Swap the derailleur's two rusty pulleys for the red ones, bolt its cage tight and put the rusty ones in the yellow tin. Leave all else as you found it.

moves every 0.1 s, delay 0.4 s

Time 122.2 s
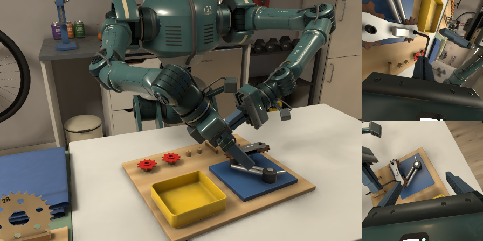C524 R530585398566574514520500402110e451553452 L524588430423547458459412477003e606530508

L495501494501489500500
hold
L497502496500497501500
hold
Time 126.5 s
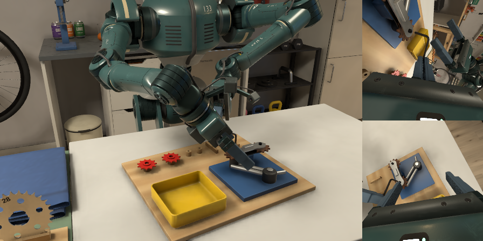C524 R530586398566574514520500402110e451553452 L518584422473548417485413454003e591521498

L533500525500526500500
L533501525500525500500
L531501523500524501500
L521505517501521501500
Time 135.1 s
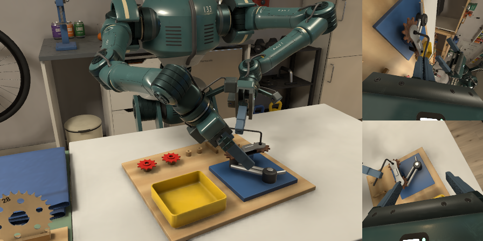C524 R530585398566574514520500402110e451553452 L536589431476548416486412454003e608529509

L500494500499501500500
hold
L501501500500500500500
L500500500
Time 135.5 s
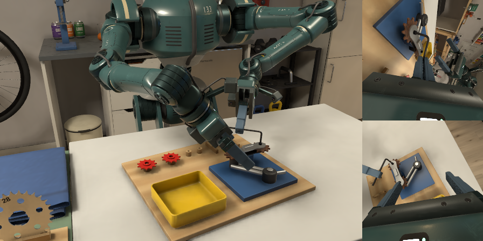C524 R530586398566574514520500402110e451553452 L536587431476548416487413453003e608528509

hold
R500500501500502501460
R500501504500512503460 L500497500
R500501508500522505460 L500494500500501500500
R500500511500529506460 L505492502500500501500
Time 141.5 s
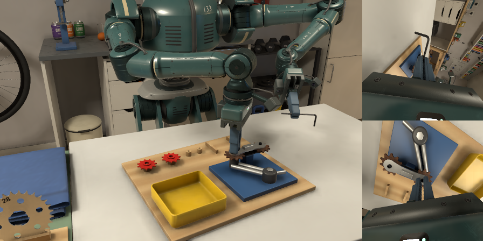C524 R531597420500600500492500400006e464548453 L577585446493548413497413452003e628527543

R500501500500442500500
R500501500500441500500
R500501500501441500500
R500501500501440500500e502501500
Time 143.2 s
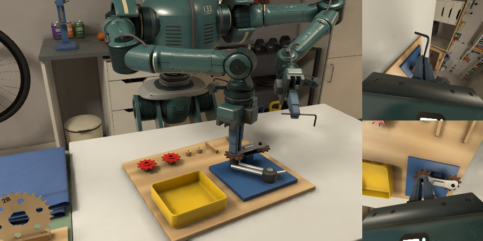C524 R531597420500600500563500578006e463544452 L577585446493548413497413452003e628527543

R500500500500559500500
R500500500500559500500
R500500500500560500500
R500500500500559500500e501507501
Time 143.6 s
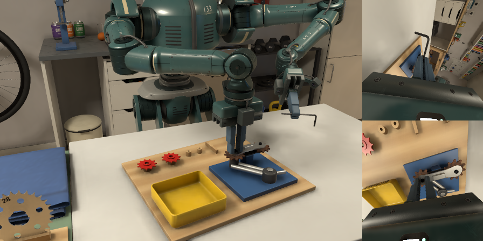C524 R531597420500600500598500519013e464545452 L577585446493548413497413452003e628527543

R500500500500560500500
R500500500500559500500
R500499500499559500500
R500500500500559500500
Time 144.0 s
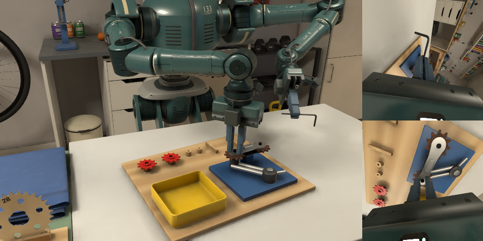C524 R531597420500600500576500435013e464547453 L577585446493548413497413452003e628527543

R500501500500559500500
R500500500500560500500
R501500500500559500500
R500500500500560500500e503508502
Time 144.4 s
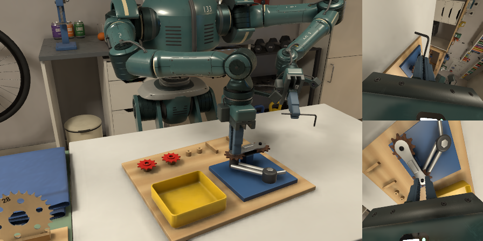C524 R531597420500600500497500400013e464548453 L577585446493548413497413452003e628527543

R500500500500560501500
R500500500500559501500
R500500500499559500500
R500500500499559500500
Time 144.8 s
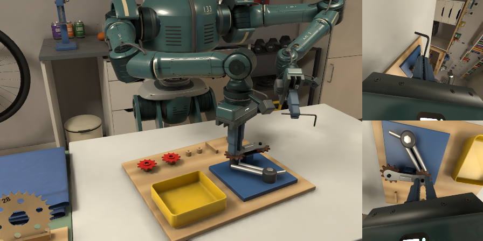C524 R531597420500600500420500440013e464550454 L577585446493548413497413452003e628527543

R500500500500559500500
R500500500500559500500
R500500500500559500500
R500500500500551500486
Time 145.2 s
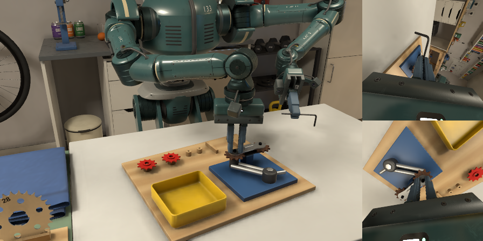C524 R531597420500600500403500526013e465553454 L577585446493548413497413452003e628527543

R500500500500510500500
R500500500500465500500
R500500500500444500500
R500500500500441500500
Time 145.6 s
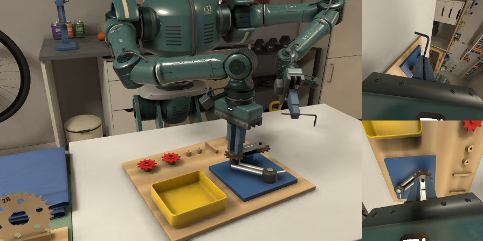C524 R531597420500600500458500591013e466555455 L577585446493549413497413452003e628527543

R500500499500441500500e499497499
R500500499500441500500
R500500499500441500500
R500500500500441500500
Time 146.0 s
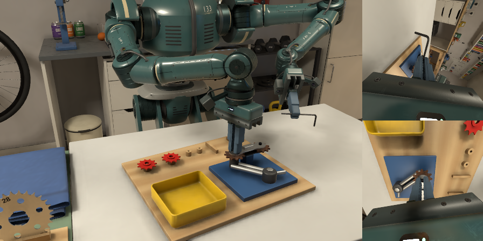C524 R531597420500600500420500560006e465552454 L577585446493548413497413452003e628527543

R500500500500441500500
R500500500500440500500
R500500500500440500500
R500500500500440500500
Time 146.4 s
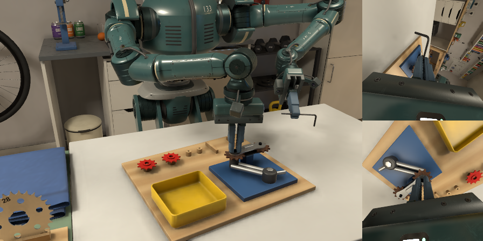C524 R531597420500600500403500476006e465551454 L576585446493548413497413452003e628527543

R500501500501440500500
R500501500501440500500
R500500500500441500500
R500500500500441500500
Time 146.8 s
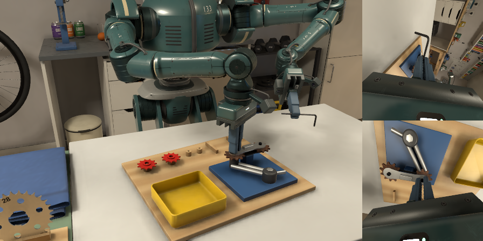C524 R531597420500600500458500409006e464548453 L577585446493548413497413452003e628527543

R500501500500441500500
R500501500500442500500
R500501500500441500500e500501500
R500501500500440500500
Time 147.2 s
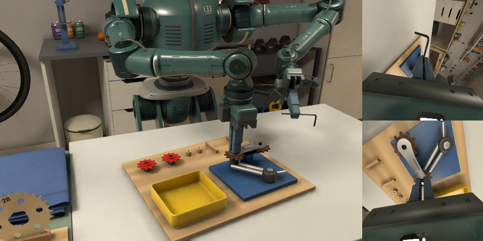C524 R531597420500600500546500411006e464546453 L577585446493548413497413452003e628527543

R500501500501440500500
R500501500501440500500
R500501500500441500500
R500501500500444500500
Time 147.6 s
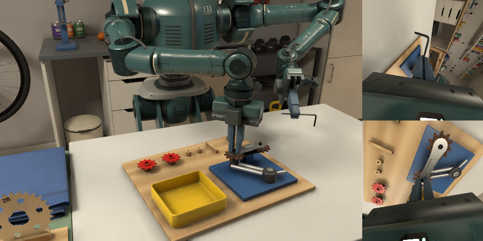C524 R531597420500600500598500480006e463545452 L577585446493548413497413452003e628527543

R500501500500465500500
R500501500500488500500
hold
hold
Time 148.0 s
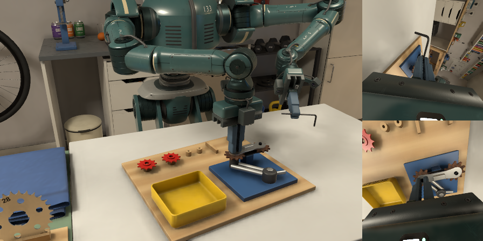C524 R531597420500600500577500564006e463544452 L577585446493548413497413452003e628527543

R500501500500525500510
R500501500500550500507
R500500500500560500500
R500499500500559500500
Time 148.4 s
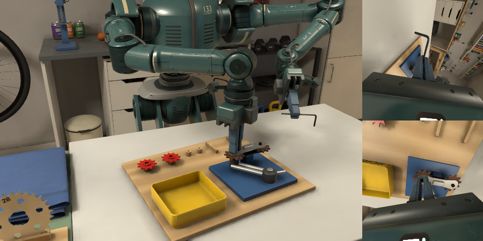C524 R531597420500600500562500578006e463544452 L577585446493548413497413452003e628527543

R500499500500560500500
R500500500500560500500e500506501
R500500500499559500500
R500500500500559500500
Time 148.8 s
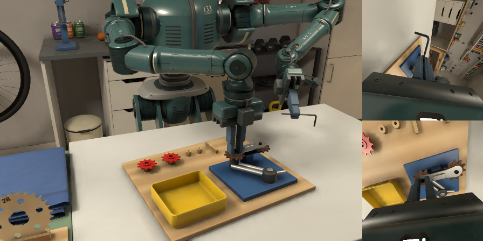C524 R531597420500600500598500519013e463544452 L577585446493549413497413452003e628527543

R500500500500559500500
R500500500500559500500
R501500500500559500500
R500500500500559500500
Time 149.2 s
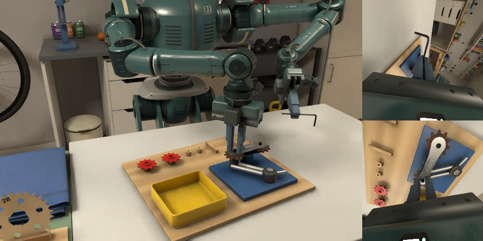C524 R531597420500600500576500435013e463546453 L577585446493548413497413452003e628527543

R500500500500559500500
R500500500500560501500e502506502
R500500500500560501500
R500500500500560500500
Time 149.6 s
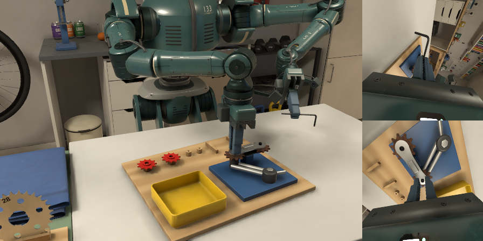C524 R531597420500600500497500400013e464548453 L577585446493548413497413452003e628527543

R500500499499559500500
R500500500499560500500
R500500500500560500500
R500500500500560500500e503508503
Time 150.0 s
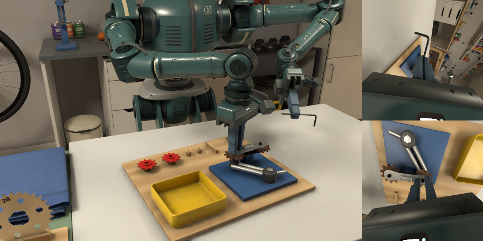C524 R531597420500600500420500440013e465550453 L577585446493549413497413452003e628527543

R500500500500559500500
R500500500500558500500
R500500500500559500500
R500500500500551500486
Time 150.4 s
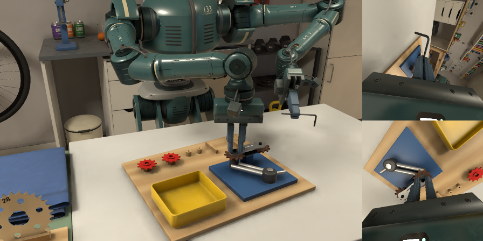C524 R531597420500600500403500526013e465552454 L577585446493548413497413452003e628527543

R500500500500510500500
R501500500500466500500
R501500500500445500500
R501500500500441500500
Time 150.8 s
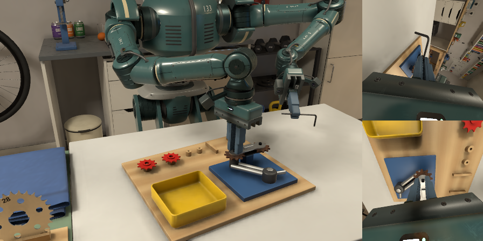C524 R531597420500600500458500591012e466555455 L577585446493548413497413452003e628527543

R501500500500440500500
R500500500500440500500
R500500500500440500500
R500500500500440500500
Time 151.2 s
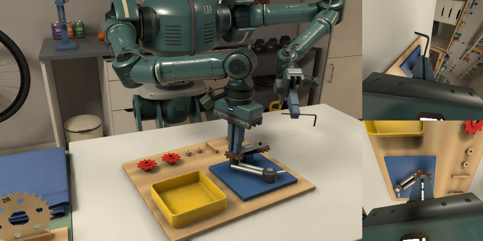C524 R531597420500600500421500561006e465552454 L576585446493548413497413452003e628527542

R500500500500441500500e499498499
R500500500501440500500
R500500500501441500500
R500500500500441500500
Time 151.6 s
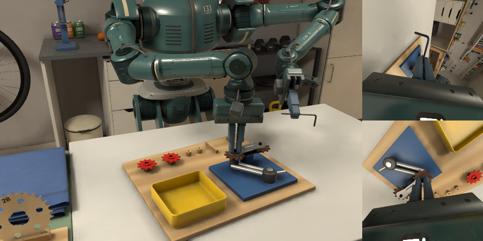C524 R531597420500600500403500476006e464550453 L577585446493548413497413452003e628527543

R500500500500440500500
R500500500500441500500
R500500500500442500500
R500500500501440500500
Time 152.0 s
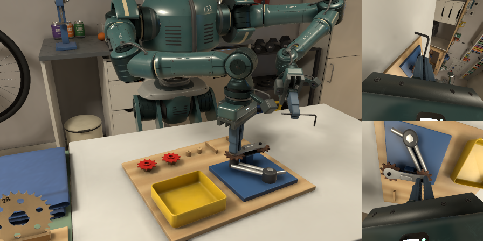C524 R531597420500600500459500409006e464548453 L577585446493548413497413452003e628527543

R500500500501440500500
R500500500500441500500
R500501499500441500500
R500501499500441500500
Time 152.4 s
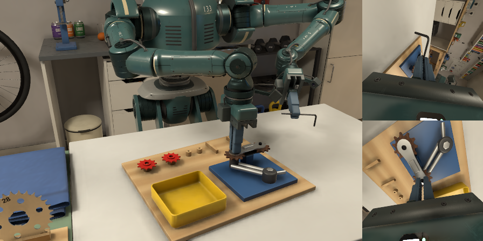C524 R531597420500600500545500411006e464546453 L577585446493548413497413452003e628527543

R500501499500441500500
R500501499500441500500
R500501499500441500500
R500501499500445500500e501502500
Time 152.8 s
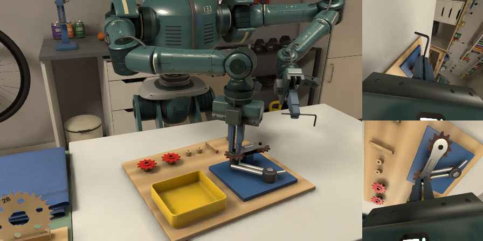C524 R531597420500600500598500481006e464544452 L577585446493548413497413452003e628527543

R500501499500466500500
R500501500500487500500
hold
hold
